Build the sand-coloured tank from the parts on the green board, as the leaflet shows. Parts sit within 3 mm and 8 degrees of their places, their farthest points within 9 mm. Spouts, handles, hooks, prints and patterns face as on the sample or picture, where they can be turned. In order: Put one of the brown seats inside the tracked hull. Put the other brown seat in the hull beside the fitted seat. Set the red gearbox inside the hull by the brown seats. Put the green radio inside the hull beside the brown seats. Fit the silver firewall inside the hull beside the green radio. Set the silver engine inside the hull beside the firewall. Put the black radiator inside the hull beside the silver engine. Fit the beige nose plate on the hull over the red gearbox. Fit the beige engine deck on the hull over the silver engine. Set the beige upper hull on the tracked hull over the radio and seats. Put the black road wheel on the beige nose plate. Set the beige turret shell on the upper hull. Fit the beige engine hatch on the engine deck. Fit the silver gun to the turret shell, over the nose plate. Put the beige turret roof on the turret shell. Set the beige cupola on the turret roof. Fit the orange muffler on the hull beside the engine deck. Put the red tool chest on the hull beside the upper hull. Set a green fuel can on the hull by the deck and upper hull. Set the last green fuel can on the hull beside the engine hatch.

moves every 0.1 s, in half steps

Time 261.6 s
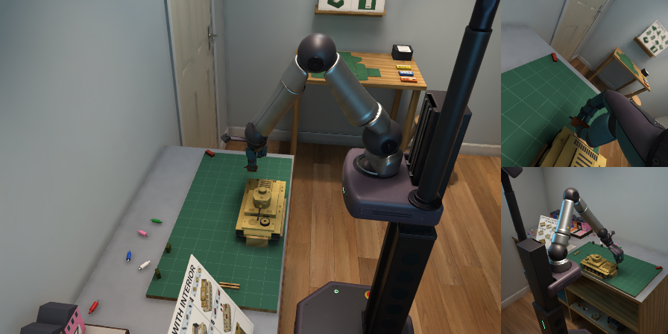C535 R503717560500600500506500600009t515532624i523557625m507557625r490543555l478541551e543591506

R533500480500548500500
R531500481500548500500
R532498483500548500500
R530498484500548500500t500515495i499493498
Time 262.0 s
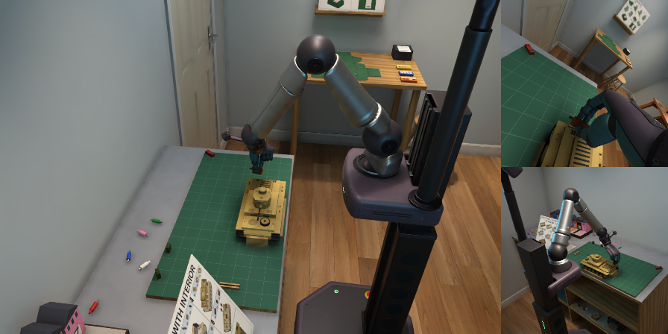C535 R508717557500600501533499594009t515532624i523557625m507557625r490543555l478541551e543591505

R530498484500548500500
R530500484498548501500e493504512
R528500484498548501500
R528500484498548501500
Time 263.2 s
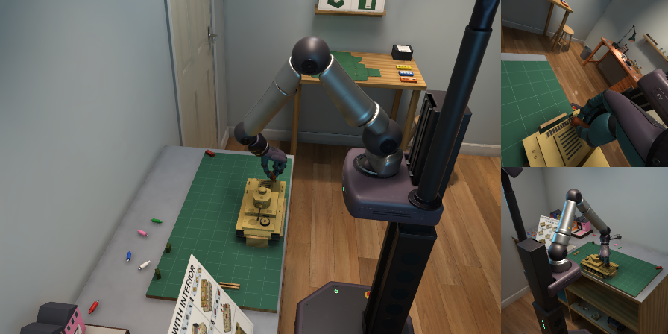C535 R521717548500600501592500540009t515533624i523557626m507557625r490543555l478541551e540593508

R536500478498548501500
R535500481500548500500
R532500483500548500500e501498520
R530500484500548500500
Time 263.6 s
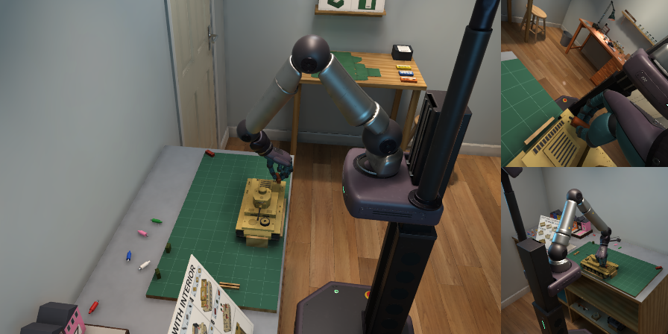C535 R527717545500600501599500513009t515533624i523557626m507557625r490543555l478541551e540593510

R526502485498548501500
R523506489500546500500
R518514491500536500500e486514498
R511526495e475524490
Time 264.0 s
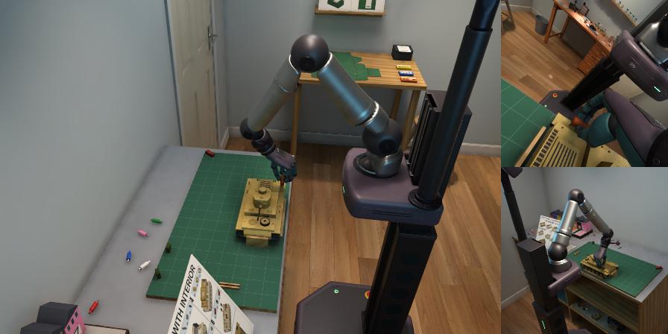C535 R530719543500600501599500489009t515533624i523557626m507557625r490543555l478541551e540593512

R505528497e475524490
R502520499498502501500e484518494
R503510501e493508499
Rt502514496m499492496
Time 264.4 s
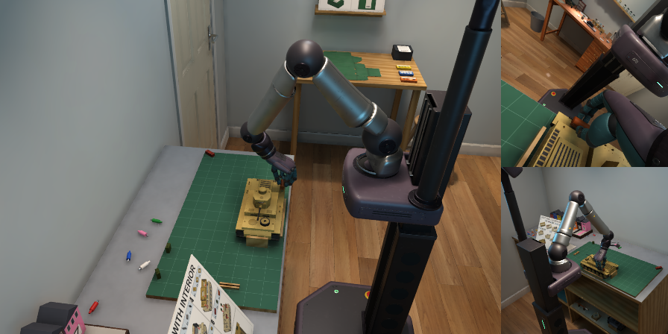C535 R530722542500600501599500487009t515533624i523557626m507557625r490543555l478541551e537596511

R503500501500500500500
hold
hold
R503502501500502500500
R503504501497502499500
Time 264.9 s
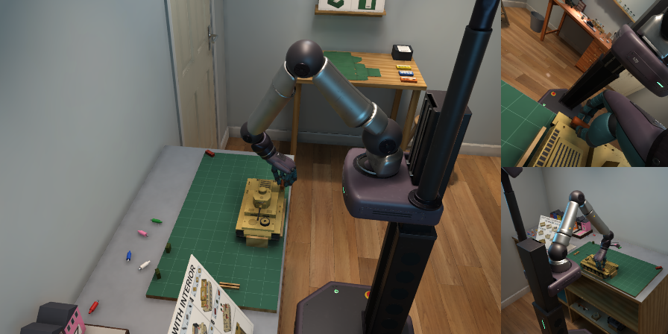C535 R530722542500600501599500486010t515532624i523557626m506557625r490543555l478541551e536596511

R503508501
R503510501
R503510501500502500500
R503510501
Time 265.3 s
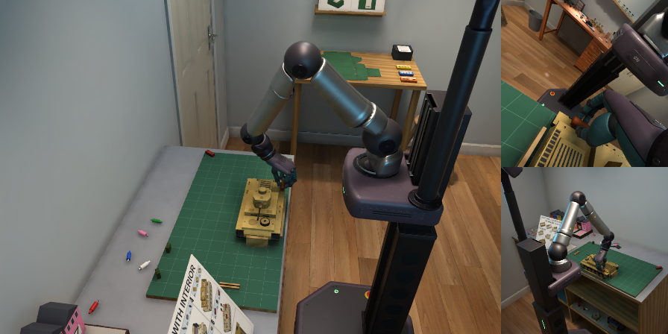C535 R530724542501600500599499485010t515532624i523557626m506557625r490543555l478541551e535598512

R500510500
R503512501
hold
R503506501
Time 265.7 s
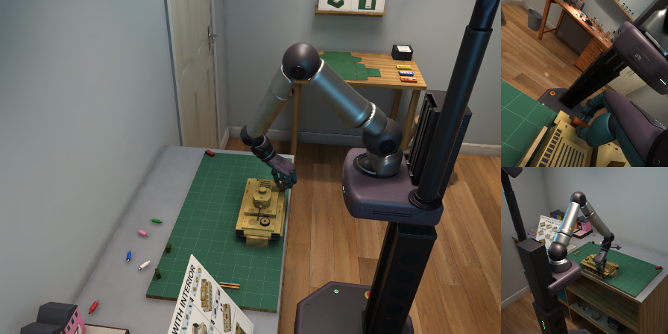C535 R530725542501600500599499485010t515532624i523557625m506557625r490543555l478541551e534599512

R503500501
Rt501515495
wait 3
R503500501
Rm499493497
Rt500507498i500497499m500497499
Rt500499500i500501500m500501500
Rt500498500i500503500m500502500
Rt500496500i500504500m500504500
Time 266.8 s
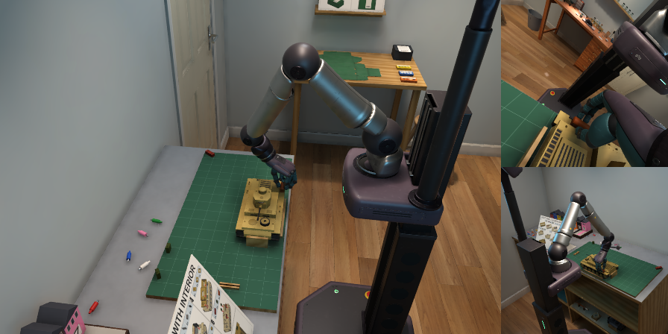C535 R530725542501600500599499485014t515530624i524559626m506559625r490543555l478541551e534599512

Ri500504500m500504500
Rt500497500
Rt500501500i500504500m500504500r500498504l500500502
Rt500501500l500499503
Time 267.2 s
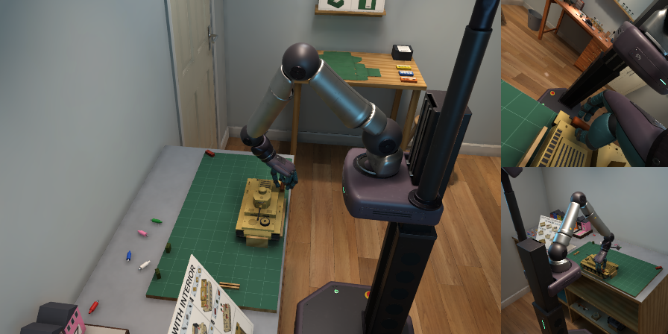C535 R530725542501600500599499485020t515528624i524563626m506563625r490542557l478541552e534599512

R501494502r500498507l501498506
R503486501r500500504l500499503
R503478501r500500503
R502476499r500500502l500500502
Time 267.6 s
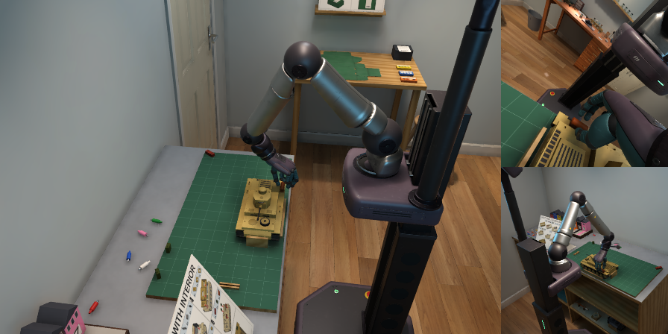C535 R530723542501600500599499485021t515529624i524565626m506565625r490541562l478540556e535598512

R502480499r500500502
Rr500500502
Rr500500502l500500502
hold
Rr500499501
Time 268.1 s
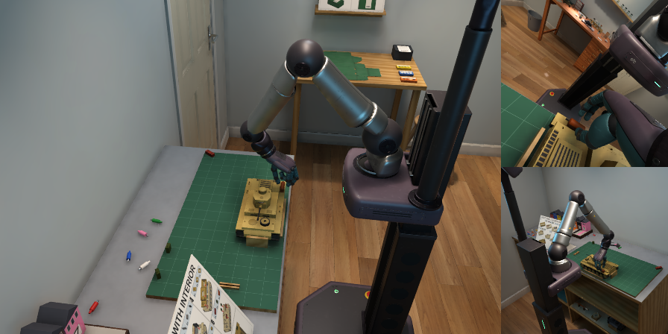C535 R530721542501600500599499485021t515529624i524565626m506565625r490540566l479540559e537596511

Rr500499501l501500501
hold
hold
R502500504
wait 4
Rt500499501i500503501m500499500
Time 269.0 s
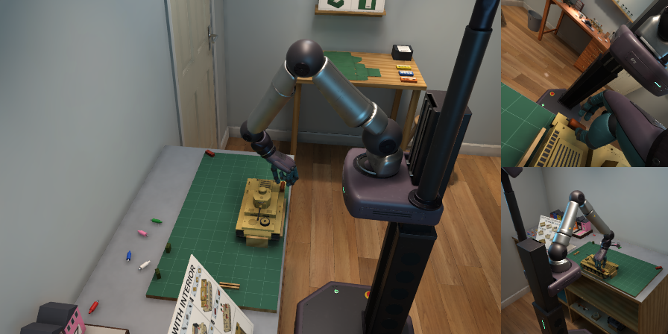C535 R530721543501600500599499485021t515529624i524565626m506565625r490540566l479540560e537596511

Rt500489502i499513502m499492494
Rt500475502i496527502m499479474
Rt500466499i493534498m500479458
Rt500469497i493528496m501488461
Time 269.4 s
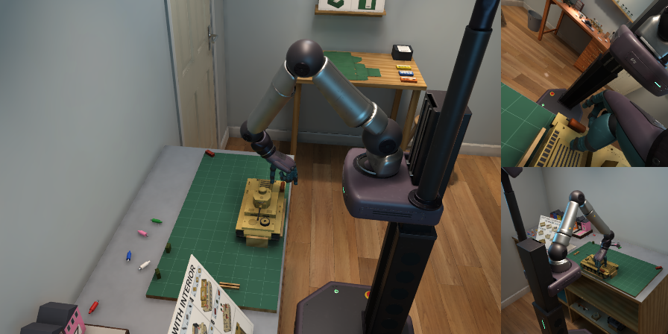C535 R530721543501600500599499485052t515501626i519596627m505542592r490540566l479540560e537596511

Ri495515496m501500476
Rm500501489
hold
Rt500501500i499499500
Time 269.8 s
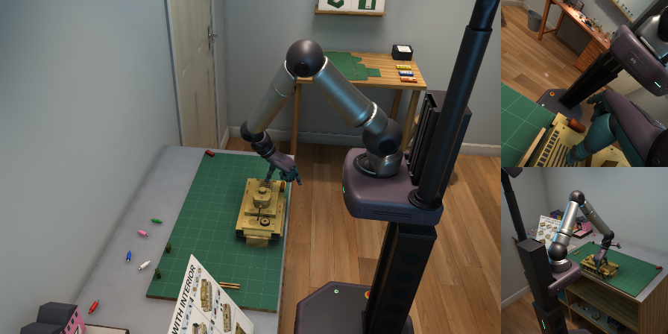C535 R530721543501600500599499485071t515488623i515605624m506543575r490540566l479540560e537596511

R500496504500498500500t500511501i500489501m500500499
R495492509500496500500t500516501
R483490524500490500500t500515501i500485501
R466492541500484500500t500512500i500486500
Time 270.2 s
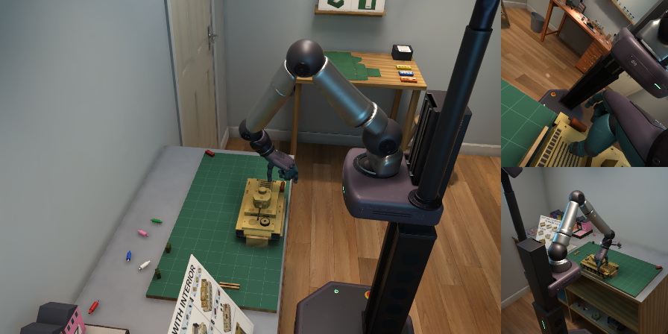C535 R528720545501600500599499488048t515504624i515591625m506543574r490540566l479540560e537596511

R452494556500476500500t500503500i500494500
R445498566500468500500t500509500i500491500m500500498r500500498l500500499
R445498566500460500500t500503500i500497500m501500500r500500499l500499500
R449500560501454502500t500509500i500491500m500500499r500500499l500500499
